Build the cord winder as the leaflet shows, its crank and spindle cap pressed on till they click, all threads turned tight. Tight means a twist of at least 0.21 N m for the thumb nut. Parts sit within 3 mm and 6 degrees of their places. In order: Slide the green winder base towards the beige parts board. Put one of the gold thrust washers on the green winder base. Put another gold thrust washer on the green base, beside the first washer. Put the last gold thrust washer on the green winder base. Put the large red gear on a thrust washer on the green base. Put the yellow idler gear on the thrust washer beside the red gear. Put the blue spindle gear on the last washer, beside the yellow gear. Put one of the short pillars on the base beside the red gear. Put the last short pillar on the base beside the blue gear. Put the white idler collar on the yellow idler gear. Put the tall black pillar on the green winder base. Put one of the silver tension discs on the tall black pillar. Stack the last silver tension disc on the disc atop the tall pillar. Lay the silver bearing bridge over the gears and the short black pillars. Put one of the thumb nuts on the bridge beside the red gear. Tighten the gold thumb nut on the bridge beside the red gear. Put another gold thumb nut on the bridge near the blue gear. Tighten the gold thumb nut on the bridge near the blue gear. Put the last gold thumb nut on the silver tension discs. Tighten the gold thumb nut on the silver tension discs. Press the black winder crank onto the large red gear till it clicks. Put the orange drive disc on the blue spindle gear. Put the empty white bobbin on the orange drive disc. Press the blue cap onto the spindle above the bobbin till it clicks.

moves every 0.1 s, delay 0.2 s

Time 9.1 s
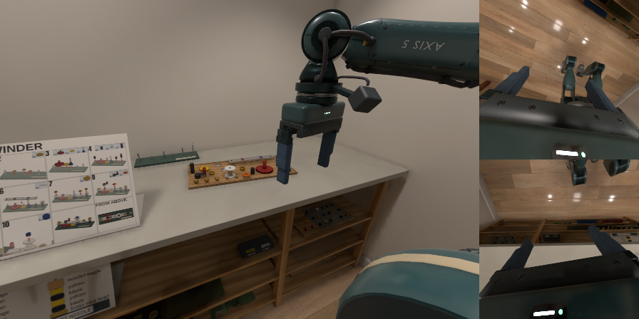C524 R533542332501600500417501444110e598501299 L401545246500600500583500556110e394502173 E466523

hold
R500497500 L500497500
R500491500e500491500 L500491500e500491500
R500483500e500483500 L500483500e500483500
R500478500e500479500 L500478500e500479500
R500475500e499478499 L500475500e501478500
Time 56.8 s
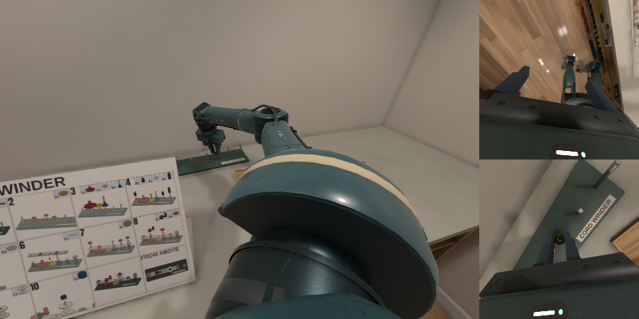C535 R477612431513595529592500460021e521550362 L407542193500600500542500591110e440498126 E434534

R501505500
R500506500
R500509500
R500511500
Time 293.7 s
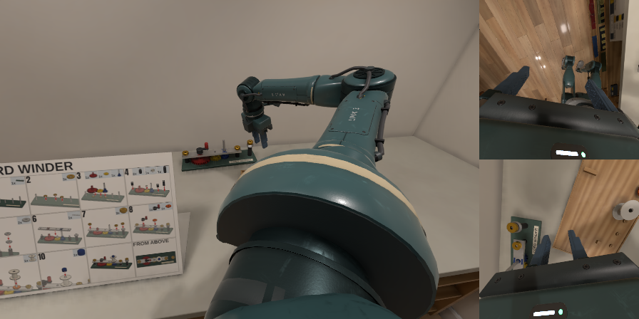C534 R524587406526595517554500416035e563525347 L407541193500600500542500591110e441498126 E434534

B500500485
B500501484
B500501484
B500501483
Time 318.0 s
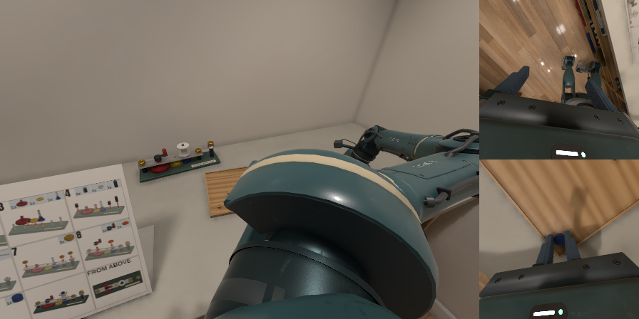C534 R595620382469595507522500597020e593543311 L407542193500600500542500591110e440498127 E434534

R500494500
R498486501
R490479502500501500500
R479477504
R463481509500502500500
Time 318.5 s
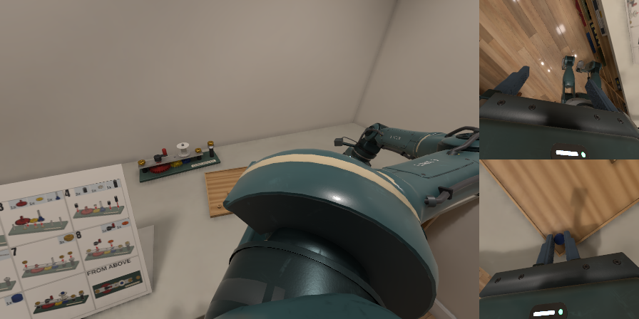C535 R594616382470595507523500597020e593539310 L407542193500600500542500591110e440498127 E434534

R450487513500503500500
R442490515500504500500
R439491516500504500500e491490518
R437491516500504501500e489493522
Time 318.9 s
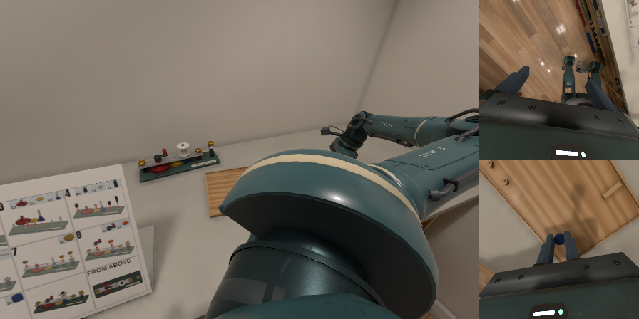C535 R573607388471595509527500596020e591532313 L407542193500600500542500591110e440498127 E434534

R438491515500504501500e487492523
R439492515500504500500e484494527
R439492515500504500500
R439491516500504501500
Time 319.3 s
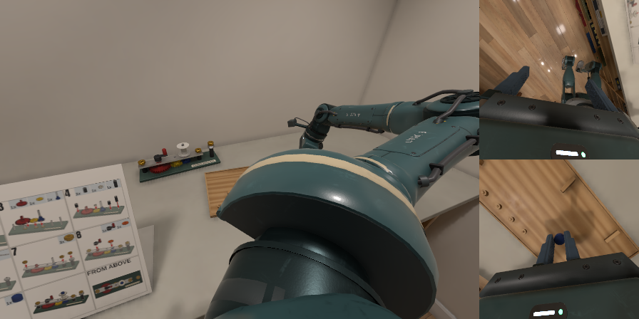C535 R549604395471595510532500595020e585529324 L407541193500600500542500591110e440498127 E434534

R439491516500504501500
R439491515500504500500
R439491515500505500500
R440490516500505501500e470517530
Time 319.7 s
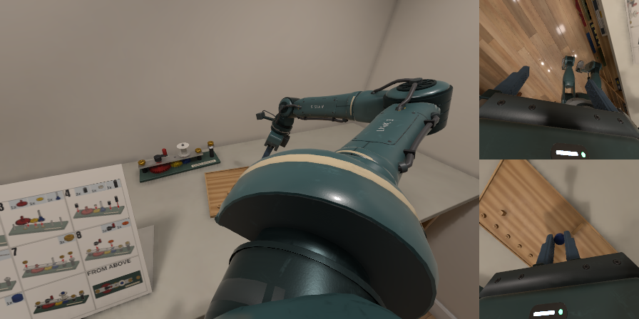C535 R521600403472595512538500593020e574528339 L407542193500600500542500591110e440498127 E434534

R440488516500504501500
R441486516501504500500
R440486515501504500500
R441487516500504500500
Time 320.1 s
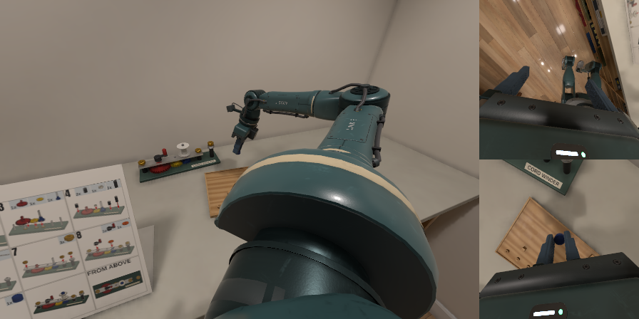C535 R494595411472595513544501590020e558537352 L407542193500600500542500591110e440498126 E434534

R440489517500504500500
R438492516500504500500
R439495515501504500500
R445498514501504500500
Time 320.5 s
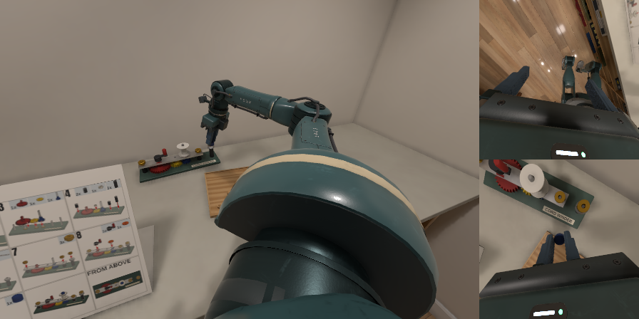C535 R467589418473595514549501587020e532549361 L407542193500600500542500591110e440498126 E434534

R454500513501503500500
R469504509501502500500
R484508505
R495508503
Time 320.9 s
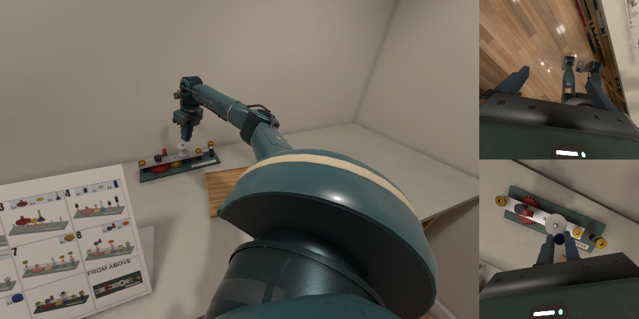C535 R444589424474595516554501584020e507550361 L407542193500600500542500591110e440498127 E434534

R499506501
R500503501
hold
R500500500
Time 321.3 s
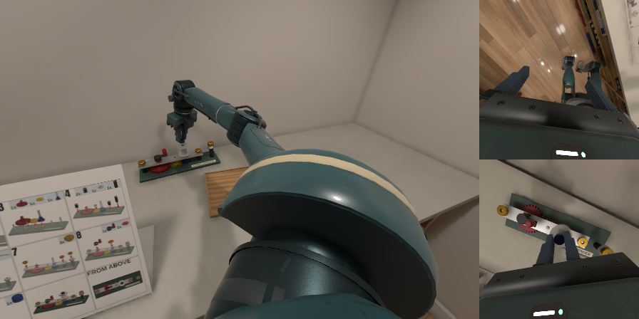C535 R442592425474595517554500584020e505551361 L407542193500600500542500591110e440498126 E434534

hold
hold
R501502500
R501504499
R501504499
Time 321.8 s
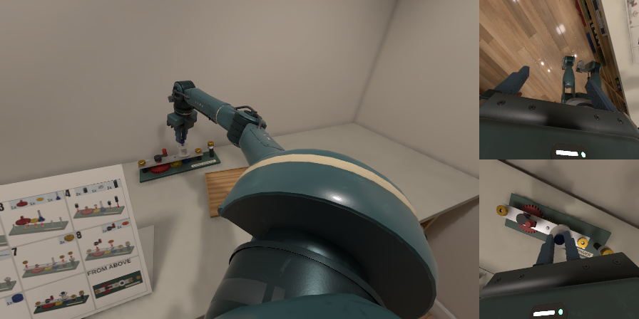C535 R442593425474595517554500584020e506551361 L407542193500600500542500591110e440498127 E434534

R500503500
R500503500
R500504500
R500506500
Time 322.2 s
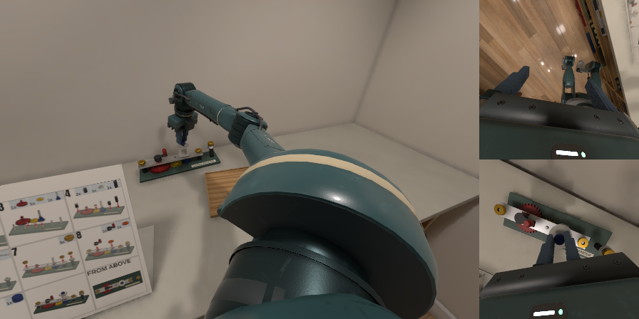C535 R442594425474595517554500584020e506552361 L407542193500600500542500591110e440498126 E434534

R500507500
R500505500
hold
hold
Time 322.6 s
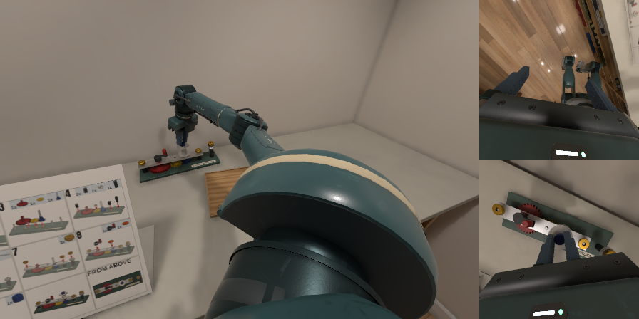C534 R442595425473595517554500584020e507553361 L407542193500600501542499591110e440498127 E434534

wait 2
R500507501
R500508501
R500508500
R500507500
R500504500
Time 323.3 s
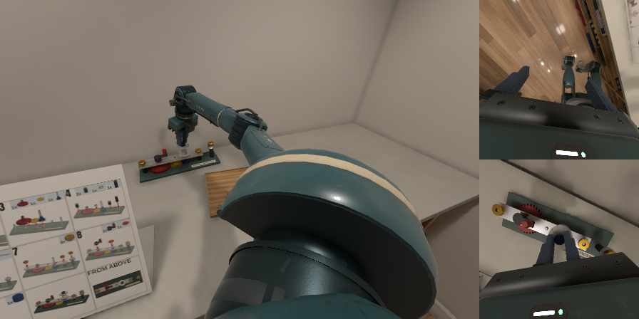C534 R442595426473595517554500584020e506553361 L407542193500600501542499591110e440498127 E434534

R501500500
R501498500
R501496500
hold
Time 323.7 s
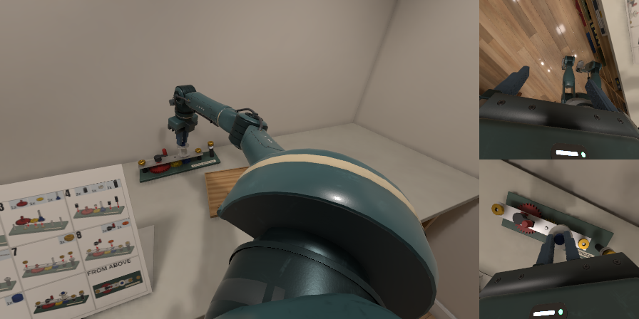C535 R443595425474595517554500584020e507552361 L407542193500600500542500591110e440498126 E434534

hold
R500498499500500500510
R500500499500501501509
hold
R500501501500500500500
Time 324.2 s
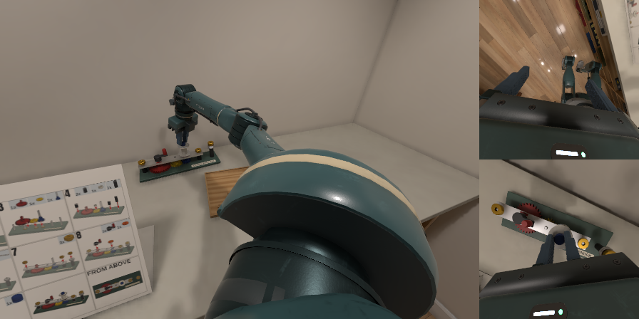C535 R442595425474595517554500584029e507552361 L407542193500600500542500591110e440498127 E434534

R500495501
R501489499
R503481496
R505475492500500499540
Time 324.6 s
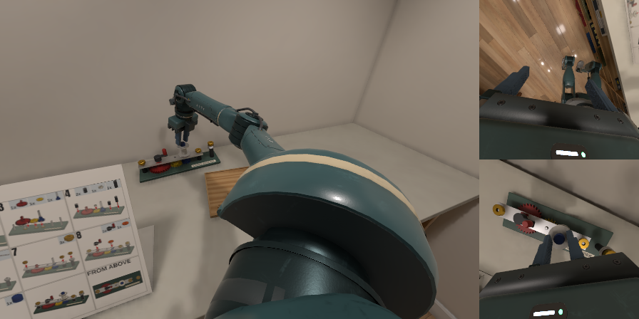C535 R443593425474595517554500584029e507552361 L407542193500600500542500591110e440498126 E434534

R509471485500500500540
R512469479500500500540
R515470476500500500540
R515469474500500500540
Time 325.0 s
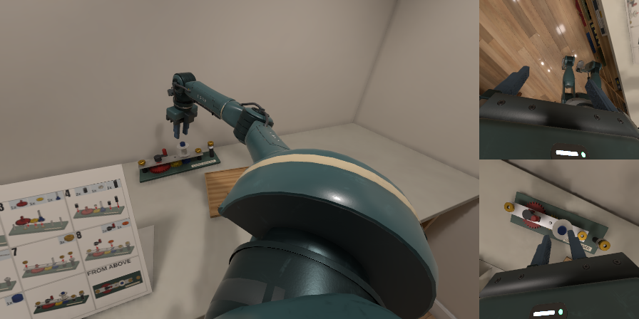C535 R446580419474595517555500584047e515549362 L407542193500600500542500591110e440498127 E434534

R515470474500500500540
R514471475500500500540
R512477479499499499536
R508484486
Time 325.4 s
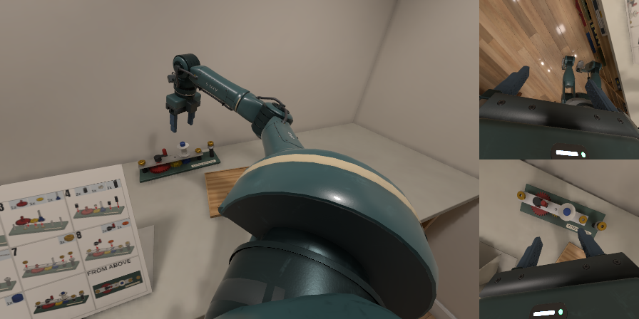C535 R452569409474595518555499584078e525546362 L407542193500600500542500591110e440498127 E434534

R504492493499500500500
hold
R500500500500500500500
hold
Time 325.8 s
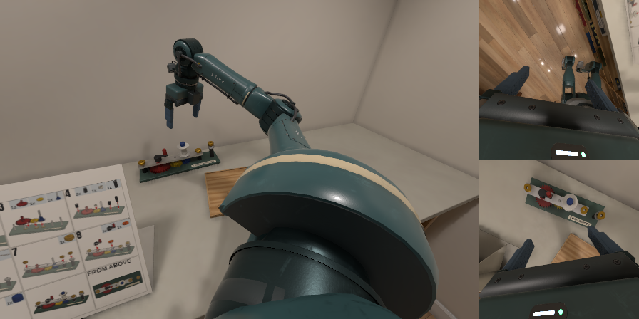C535 R455563403474595517554500584110e527545362 L407542193500600500542500591110e440498127 E434534

hold
hold
hold
hold
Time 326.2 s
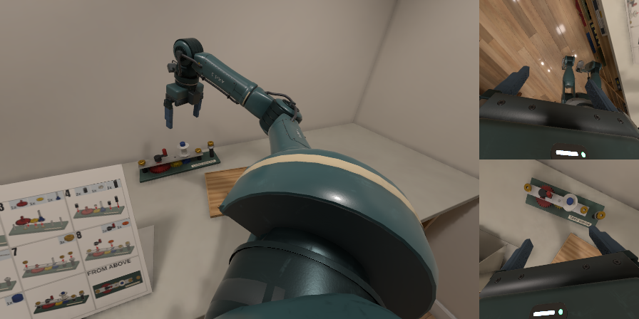C535 R455563403474595517554500584110e527545362 L407542193500600500542500591110e440498127 E434534

hold
hold
hold
hold
